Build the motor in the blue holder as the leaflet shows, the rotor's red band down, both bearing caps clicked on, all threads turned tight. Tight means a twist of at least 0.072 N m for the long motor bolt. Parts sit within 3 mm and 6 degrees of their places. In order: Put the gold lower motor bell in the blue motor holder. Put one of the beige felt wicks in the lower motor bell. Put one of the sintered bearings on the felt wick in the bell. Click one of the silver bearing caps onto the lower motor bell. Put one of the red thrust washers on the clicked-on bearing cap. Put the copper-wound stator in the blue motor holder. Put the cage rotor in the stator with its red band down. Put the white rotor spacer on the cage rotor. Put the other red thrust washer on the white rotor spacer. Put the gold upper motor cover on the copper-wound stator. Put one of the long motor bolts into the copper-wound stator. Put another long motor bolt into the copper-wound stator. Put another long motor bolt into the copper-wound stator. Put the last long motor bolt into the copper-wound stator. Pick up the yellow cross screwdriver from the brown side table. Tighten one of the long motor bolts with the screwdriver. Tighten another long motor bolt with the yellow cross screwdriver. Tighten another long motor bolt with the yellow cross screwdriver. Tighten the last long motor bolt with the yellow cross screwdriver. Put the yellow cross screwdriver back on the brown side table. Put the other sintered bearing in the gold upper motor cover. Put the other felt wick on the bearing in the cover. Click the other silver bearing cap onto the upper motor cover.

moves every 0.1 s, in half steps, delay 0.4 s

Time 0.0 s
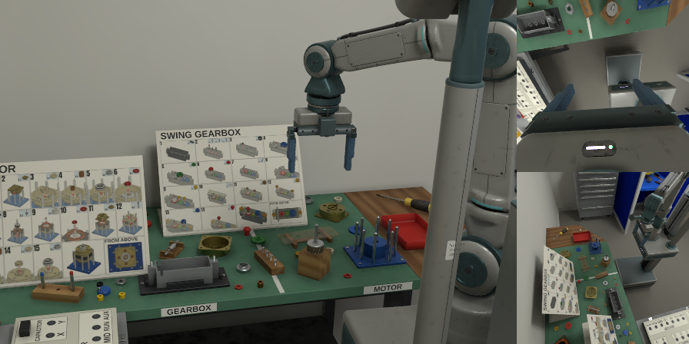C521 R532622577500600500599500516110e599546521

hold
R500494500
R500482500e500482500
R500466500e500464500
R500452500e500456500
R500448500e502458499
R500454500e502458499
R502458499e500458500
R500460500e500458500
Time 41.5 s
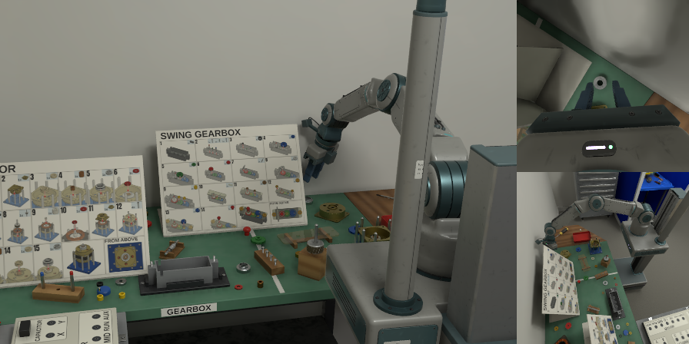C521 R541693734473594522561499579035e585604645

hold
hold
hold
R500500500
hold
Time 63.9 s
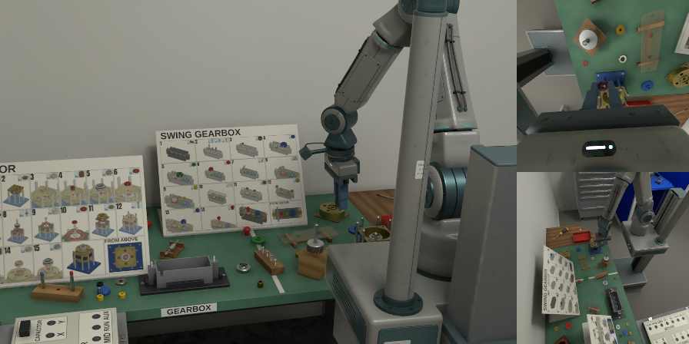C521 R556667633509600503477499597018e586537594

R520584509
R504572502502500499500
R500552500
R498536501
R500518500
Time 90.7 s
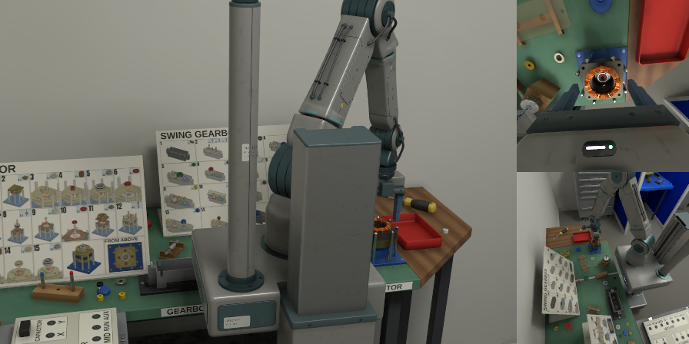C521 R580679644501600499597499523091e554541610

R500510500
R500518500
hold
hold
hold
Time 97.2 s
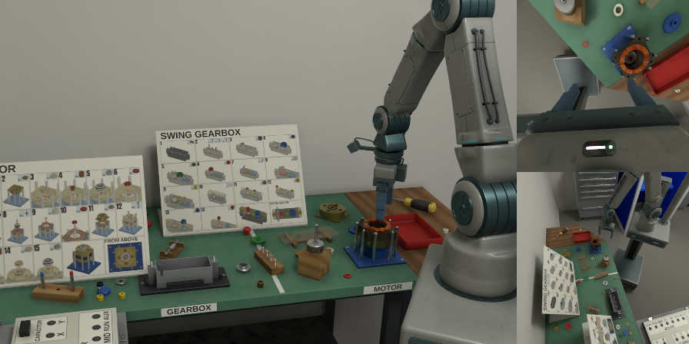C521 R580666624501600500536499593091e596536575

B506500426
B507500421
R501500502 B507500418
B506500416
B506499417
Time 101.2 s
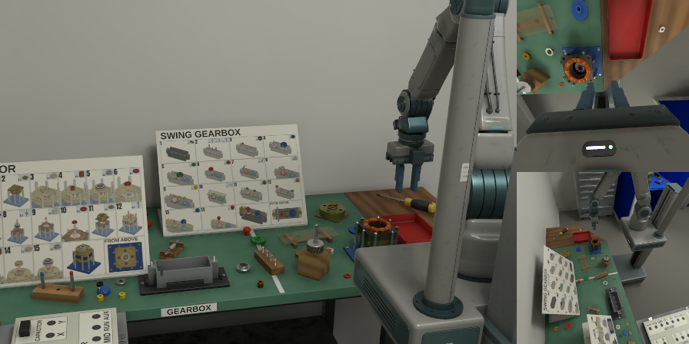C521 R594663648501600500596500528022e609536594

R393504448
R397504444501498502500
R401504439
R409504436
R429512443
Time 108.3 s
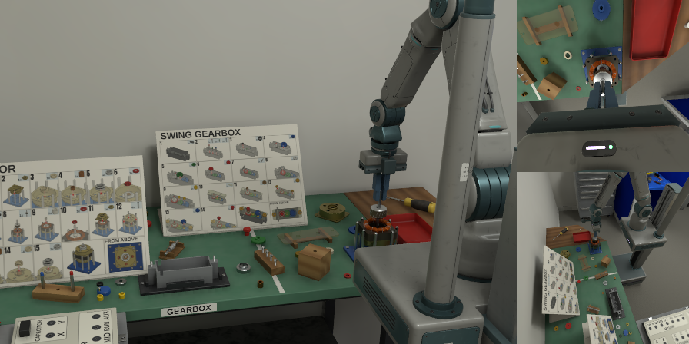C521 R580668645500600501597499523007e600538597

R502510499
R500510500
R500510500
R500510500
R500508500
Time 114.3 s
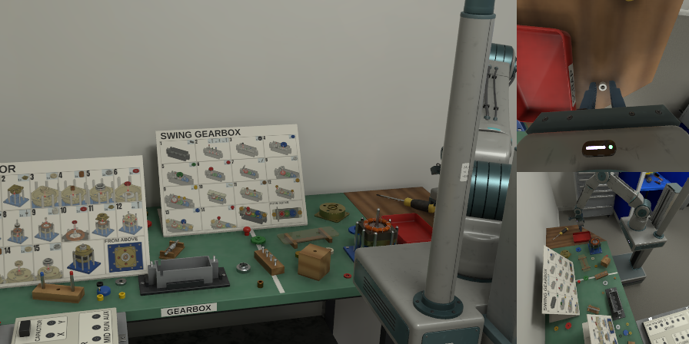C521 R638708683500600501592500540023e634576633

hold
hold
hold
R500498500500500500494
hold
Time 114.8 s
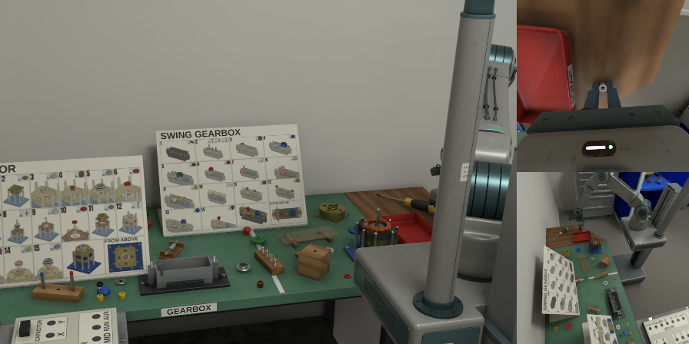C521 R638708683500600501592500540014e634577634

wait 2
R500484500
R499466498
R491442494500502500500
R480428487500504500500
R454420472500504500500
R428424455499506498500
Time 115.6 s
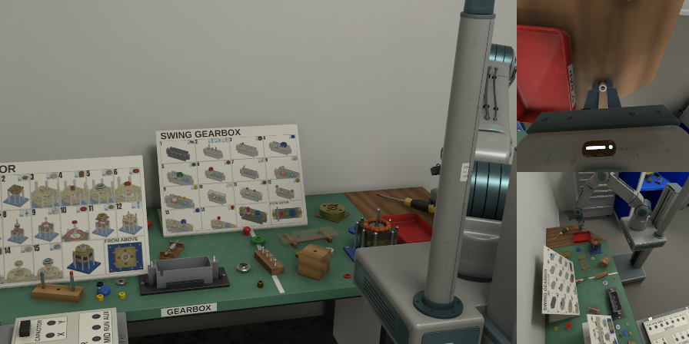C521 R638706683500600501592499540014e634574632

R412434444499508498500
R404446439498508501500
R403450438498508501500
R403450438498508501500
R403448438500508500500
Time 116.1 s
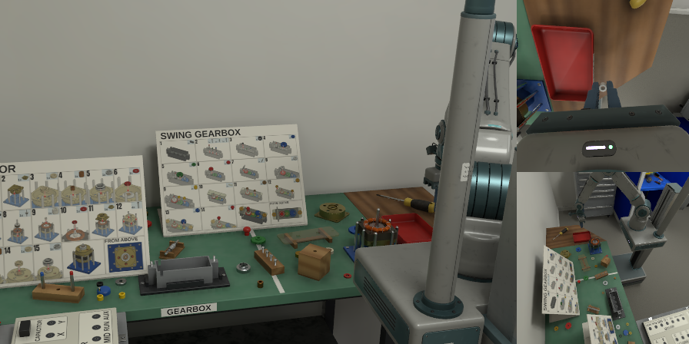C521 R626687676501600502593499536014e623556620

R403450438500508500500
R404450439498508501500
R408456442497508499500
R423480451
R442508463500504500500
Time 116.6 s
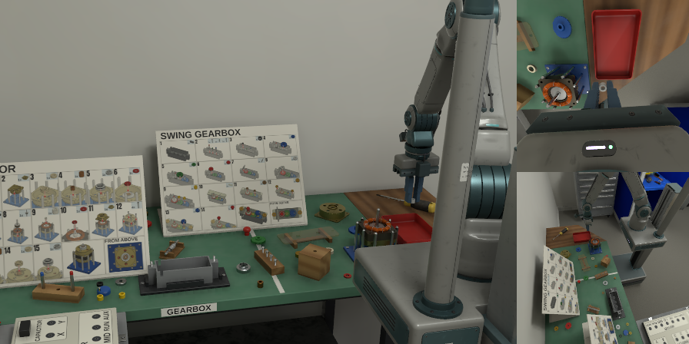C521 R603674660501600502596499529014e611545608

R469528479
R489530493
R497518499
R500506500
hold
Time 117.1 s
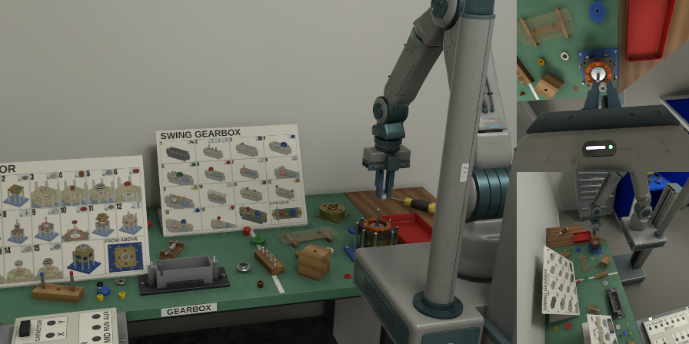C521 R580668645501600501597499523014e599539597

hold
hold
hold
hold
hold
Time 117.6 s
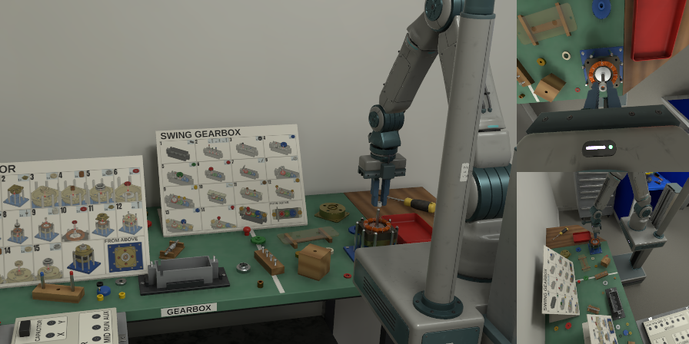C521 R580671645501600501597499523014e599540599

hold
R500508500
R500516500
R500518500
R500518500
R502524499
R500530500
R500534500
R500536500
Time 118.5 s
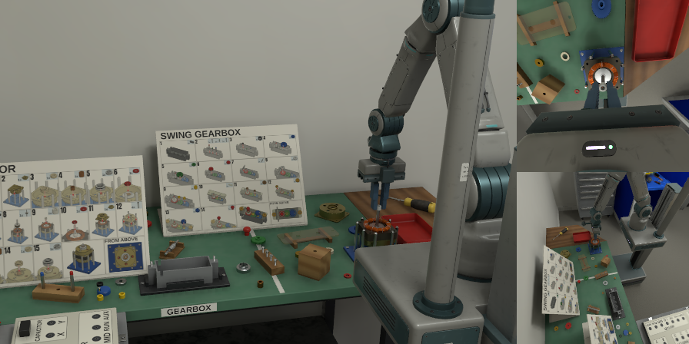C521 R579674645501600501597499523014e598541601

R502530499
R500522500
R500512500
R500504500498500501510
R500500500498500501506
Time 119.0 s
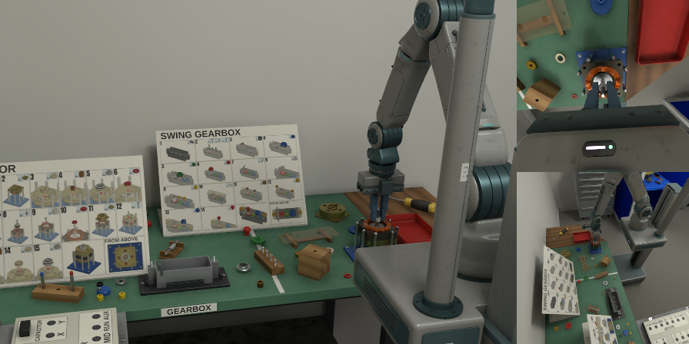C521 R580683645501600501597499523014e595545607

hold
hold
hold
hold
R500484500
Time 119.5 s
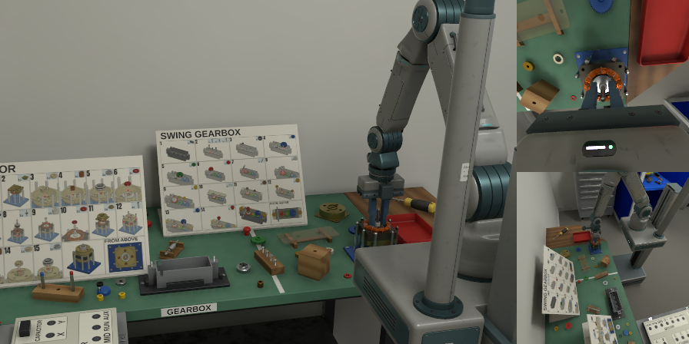C521 R580685645500600500597500523020e595547609

R500468500
R502452499
R501444497
R494440490499496498500
R484450477497492499505
R464494454493486500500
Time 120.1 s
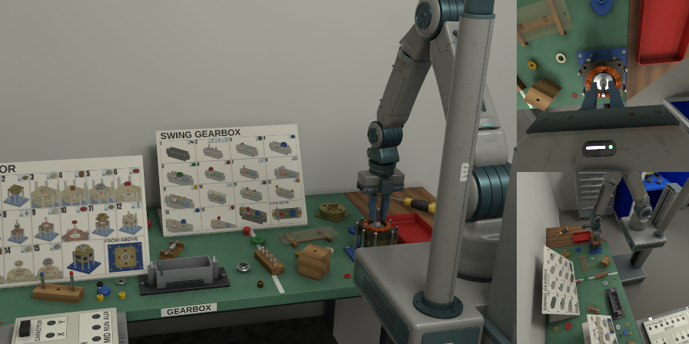C521 R580679645500600500597500523020e597544605

R451542436489480497504
R442570428488476496500
R441574424487472494500
R445574426487474494500
R452574433490476495500
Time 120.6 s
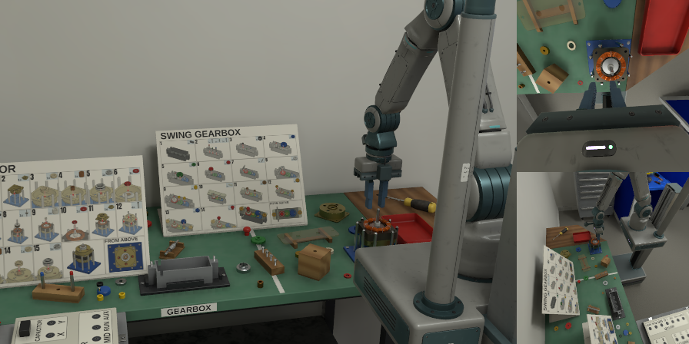C521 R575672638501600497595500530029e598539597

R467572454493482497500
R483568476494488499500
R494552490497494499500
R499536498
R500516500
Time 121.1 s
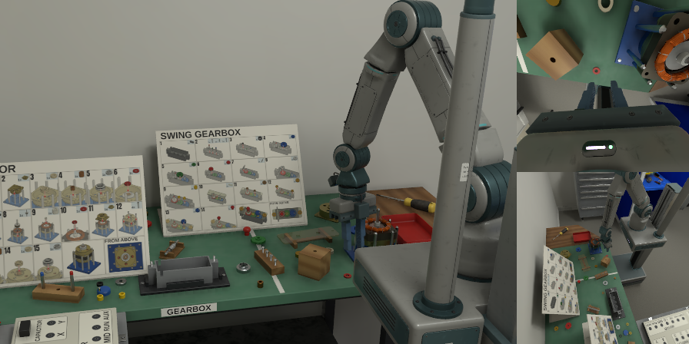C521 R560694618509599488585499553029e577553608

R500506500
hold
hold
hold
hold
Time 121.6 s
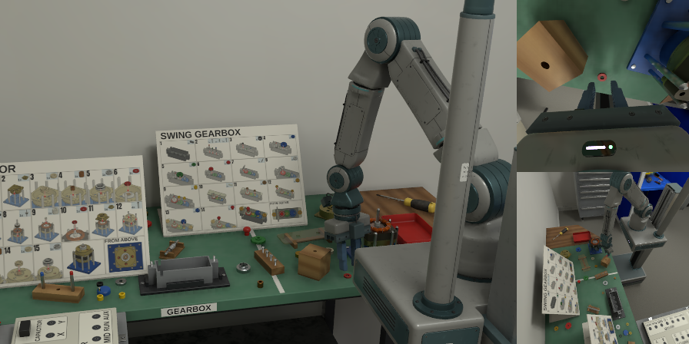C521 R559703617510599487583499555029e571559612

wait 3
R500512500
R498524501
R498528501
R498524501
R500514500
hold
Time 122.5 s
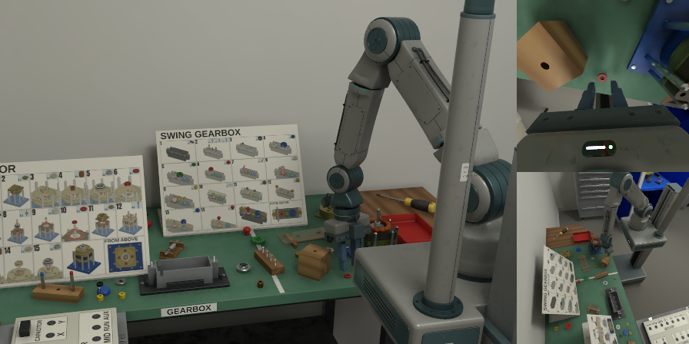C521 R559703617510599487584499555029e571560612

hold
R502500499500500500484
hold
hold
hold
hold
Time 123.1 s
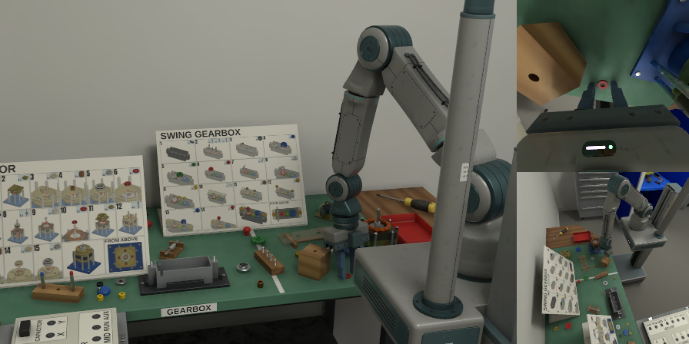C521 R559708617510599487583499555029e568564615

R500500500500500500493
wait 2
R500484500
R500468500
R502446503500504500500e539458483
R507430507500510500500e554446476
R518412522500516500500e566438466
R529404536497520499500e575438461
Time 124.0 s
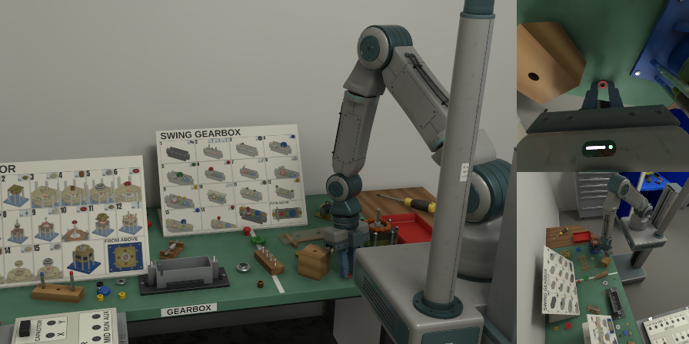C521 R559706617510599487583499555018e570562613

R542410554497524499500
R553422566500526500500
R558434575500524500500
R560442574500522500500
R553456566500518500500
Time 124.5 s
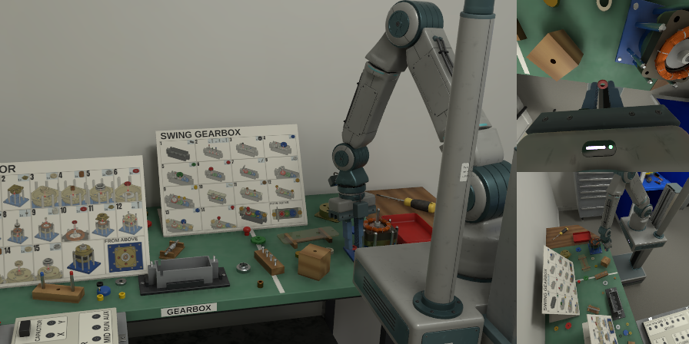C521 R562687621508599486589499546018e583549606

R542472554500512500500
R524498532
R510518513500502500500
R502518503
hold
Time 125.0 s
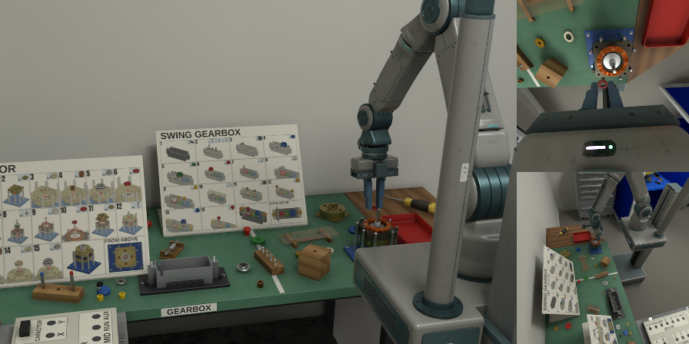C521 R578669641504599484597500525018e599542603

hold
hold
hold
hold
hold
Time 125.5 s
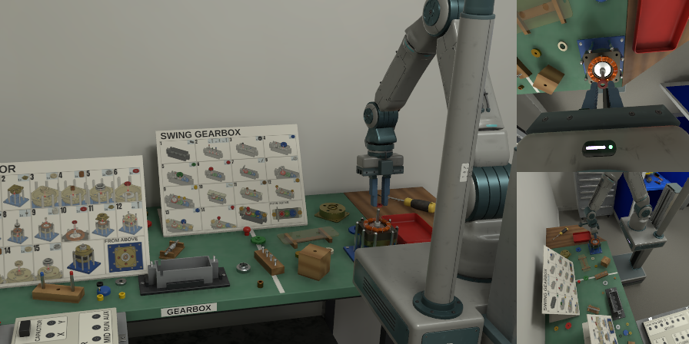C521 R580671644504599484597500523018e600544605

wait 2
R502506499
R502514499501502497500
R502516499
R500516500500500500500
R500518500
R500522500
R500528500
R499530498
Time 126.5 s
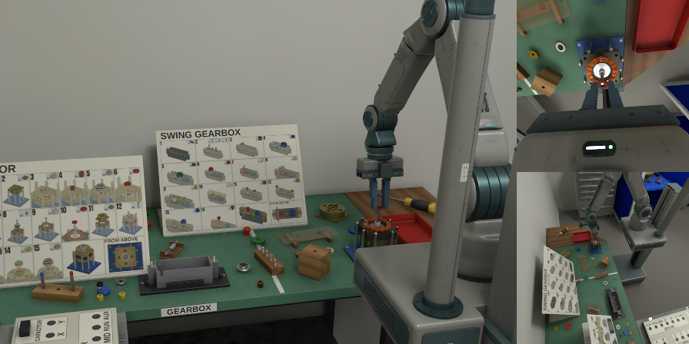C521 R580674644505599484597499523018e599545606

R500526500
R500518500
R500510500
R500502500500500500510
R500500500500500500506
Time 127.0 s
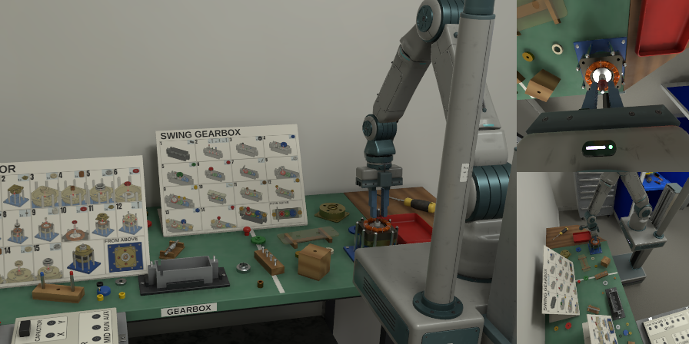C521 R580680644505599484597499523018e597548611

hold
hold
hold
hold
R500484500
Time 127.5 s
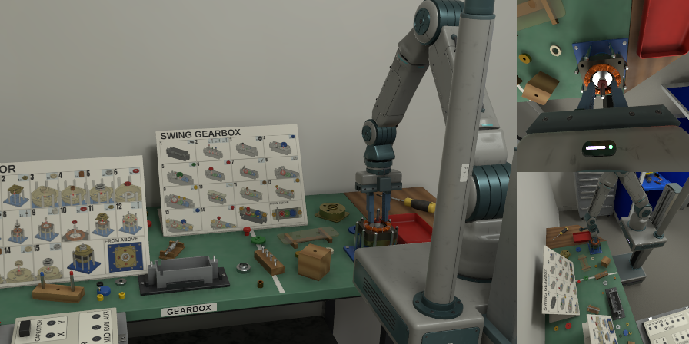C521 R580683644505599484597499523024e597550612

R500466500
R500448500
R498444508500498500511
R489468540503490501500
R478502575506482501525
R468526600506472501500
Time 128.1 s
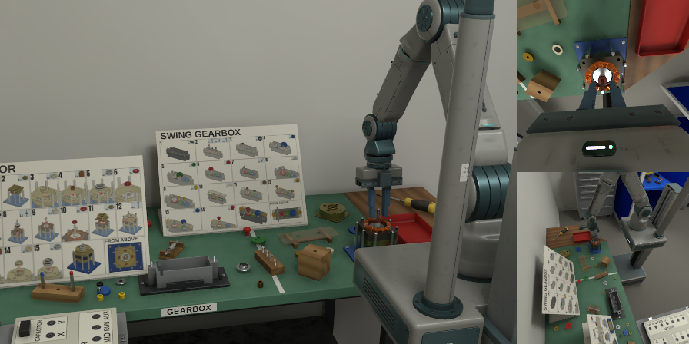C521 R580678644505599484597499523024e598548610

R466536613507466503520
R465540615508460505500
R465540618510458505518
R462540617511458507500
R462540617510458508500
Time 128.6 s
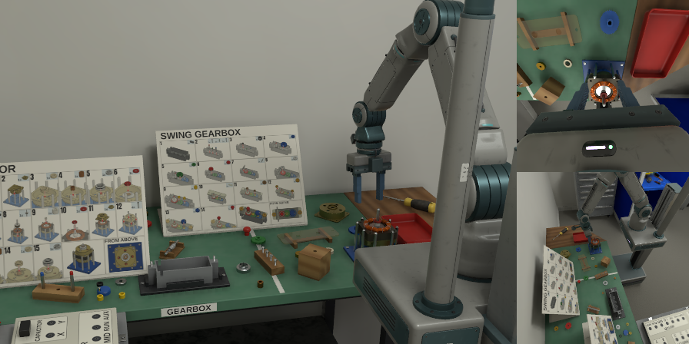C521 R574675661506599488592499538068e597550613

R464540616509460506500
R466540613507466507500
R470540592506474506500
R478542567505482504500
R487538536504488502500
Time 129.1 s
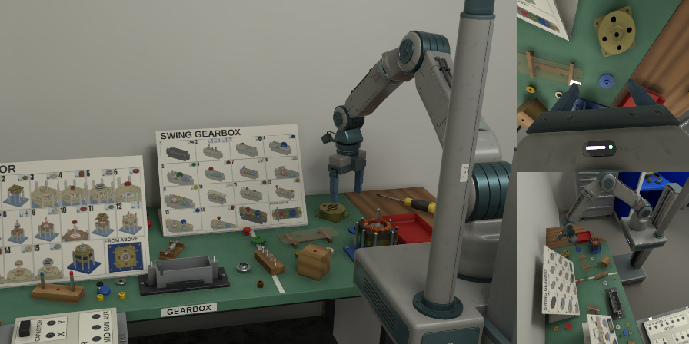C521 R563687695503600498569500573092e593575634

R496534512
R501518502
R500506500
hold
hold
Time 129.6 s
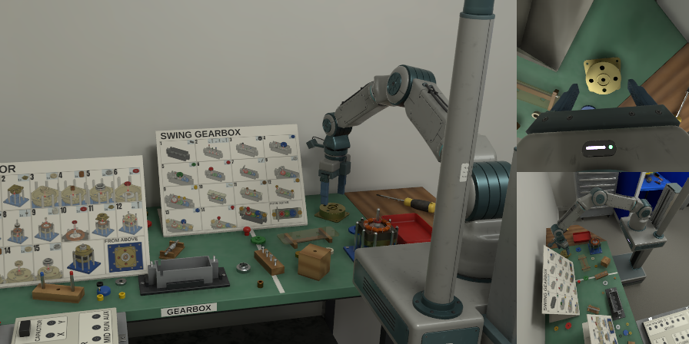C521 R558696710500600500557500582092e591593641

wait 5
R502510499
R503522498
R502530499
R501532502
R500530500
R502524499
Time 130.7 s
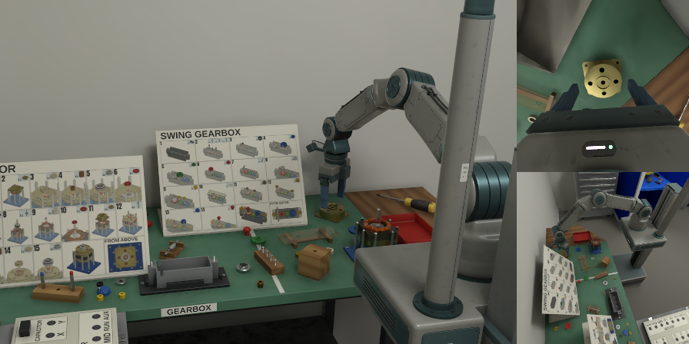C521 R558699710500600501557499582092e591595641

R500510500
hold
R500500500500500500479
hold
hold
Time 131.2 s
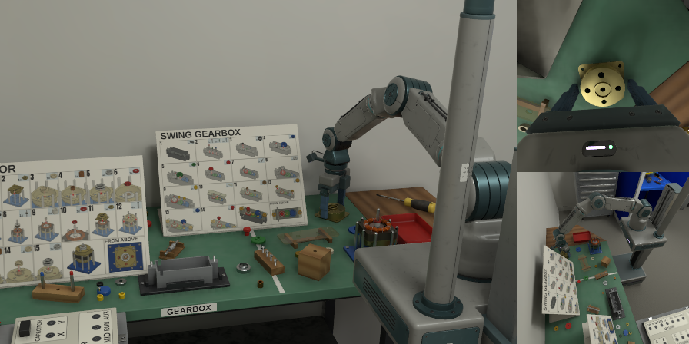C521 R558707710500600501557499582092e590600643

hold
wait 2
R500484500501502502490
R501466497
R504444488500506500500
R509434469499512498500
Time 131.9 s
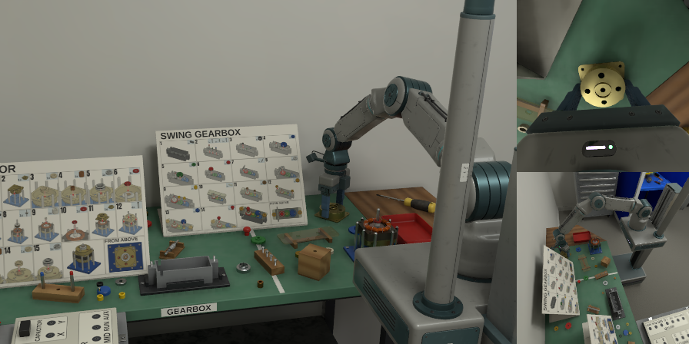C521 R558707710500600501557499582077e590600643

R517432440500520500500
R528436412500526500500
R533440397499530498500e524390443
R534442395497534499500e519398436
R534442395497536499500e513404429
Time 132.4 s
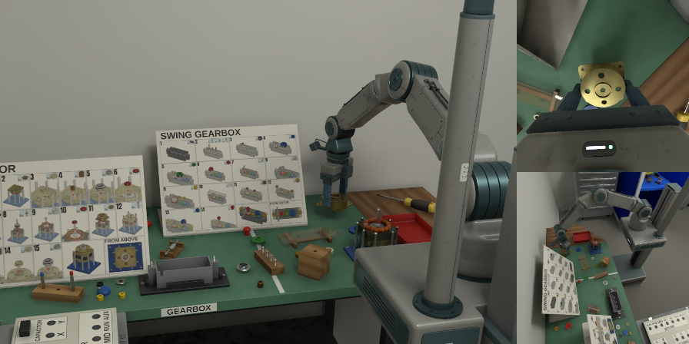C521 R560695705500600501562499578077e592590640

R533442393499536498500
R533442393499536498500
R534444395498536501500
R533444397498534501500
R532450400499530498500
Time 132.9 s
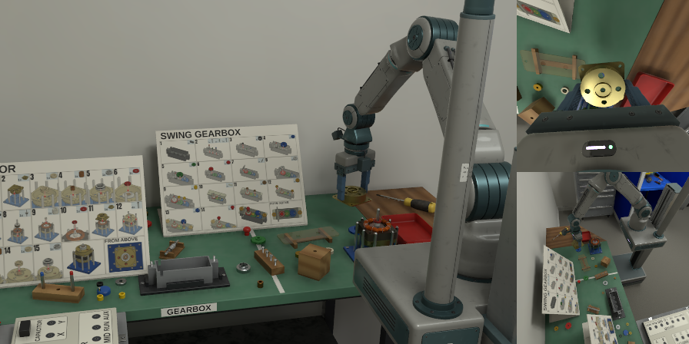C521 R570678675501600501585499553077e597556620

R524476417499522498500
R518506437497514499500
R511524468498508501500
R504528488500504500500
R501518497
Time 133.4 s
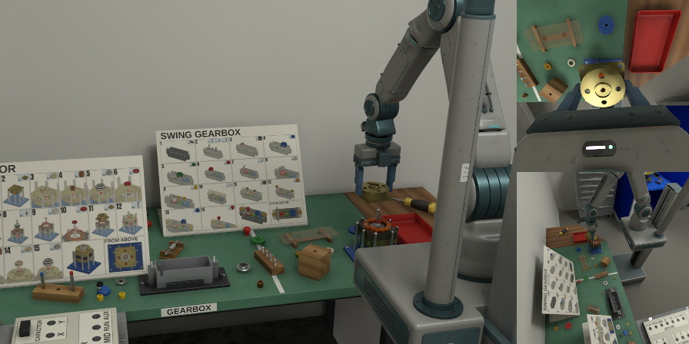C521 R578665651501600502596499528077e600541600

hold
hold
hold
hold
hold
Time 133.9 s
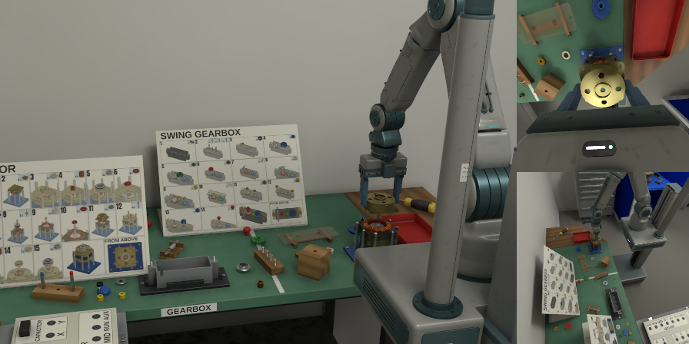C521 R580670645501600501597499523077e600539598

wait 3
R500502500
R500506500
R500510500
R500512500
R500510500500502500500
R500510500
R500510500
R500512500
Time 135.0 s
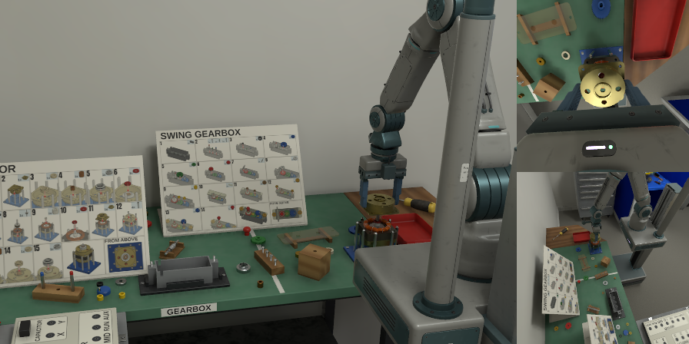C521 R580672645501600501597499523077e599540600

R500510500
R500510500
R500510500
R500510500
R500510500
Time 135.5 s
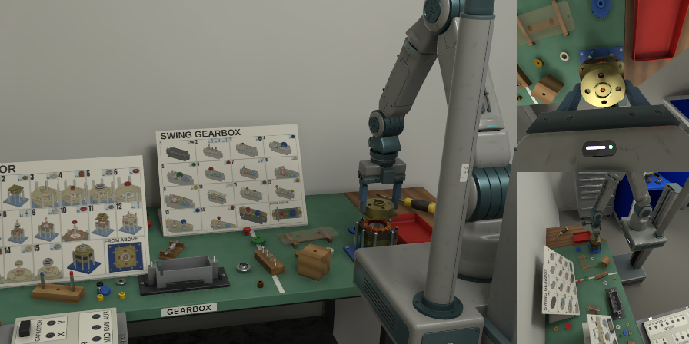C521 R580675645501600501597499522077e598542602

R500512500
R500512500
R500510500
R502510499
R501510497
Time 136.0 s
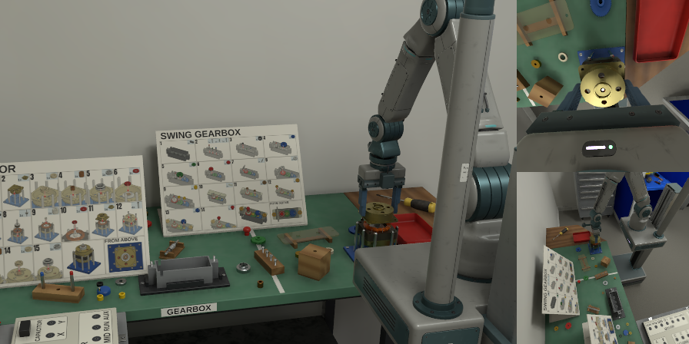C521 R580678645501600501597499522077e597544604

R500510500
R500510500
R500510500
R500510500
R500510500
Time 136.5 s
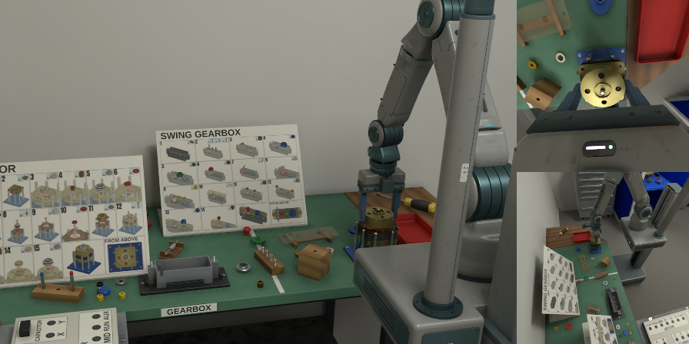C521 R580681645501600501597499522077e596545607

R500508500
R500504500499500503510
R500500500499500503508
R500498500500500500500
hold
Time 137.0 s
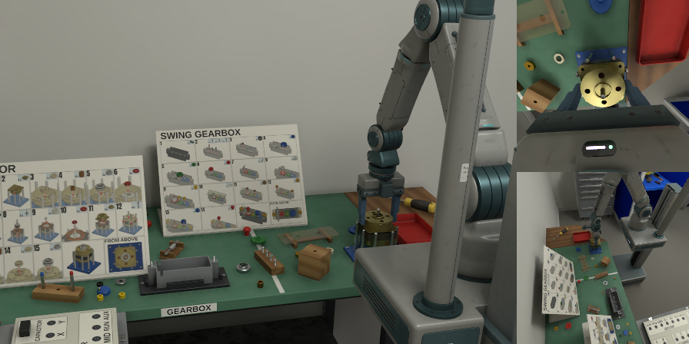C521 R580684645501600501597499523077e596547608

R500500500
hold
hold
hold
R500484500
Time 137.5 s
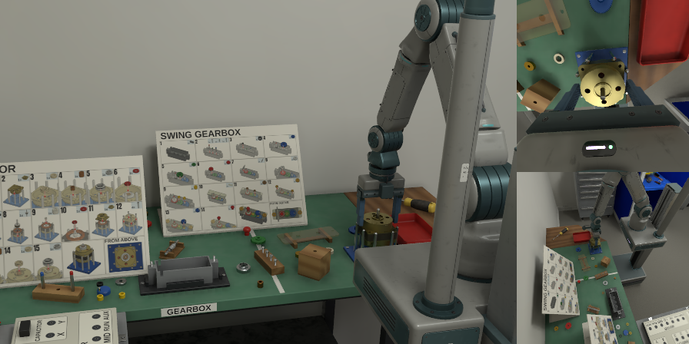C521 R580684645500600501597500522085e596547609

R500468500
R500450500
R497440499500500500495
R485438495500498500500
R467444488500496500482
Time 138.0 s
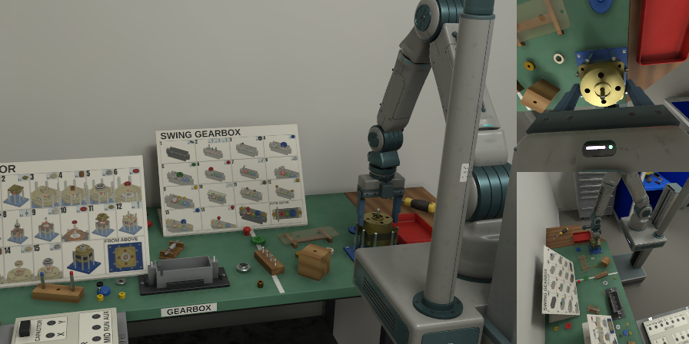C521 R580683645500600501597500522085e596546608

R431476476500494500500
R403510468500494500483
R391530464499492498500
R388534463500490500482
R389534461500488500500
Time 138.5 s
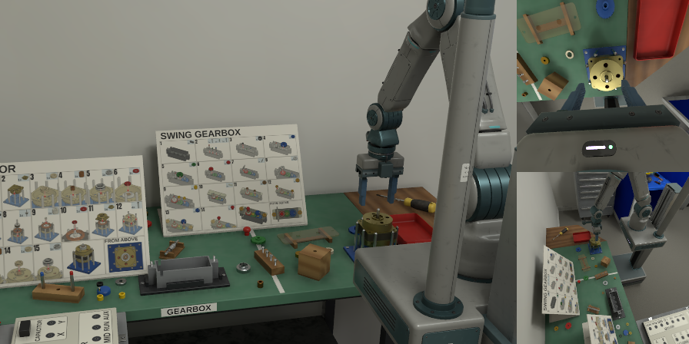C521 R575668643500600501597500524066e597538596

R389532461500488500489
R390532462500490500500
R390534462500490500500
R393536463498490501500
R399538466499492503500
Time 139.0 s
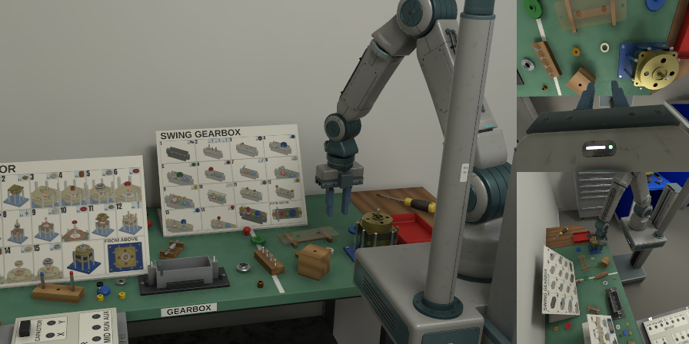C521 R545675632501600501594499533020e579545597

R426550475501494502500
R458558486
R482552494500498500500
R496536500
R501518502
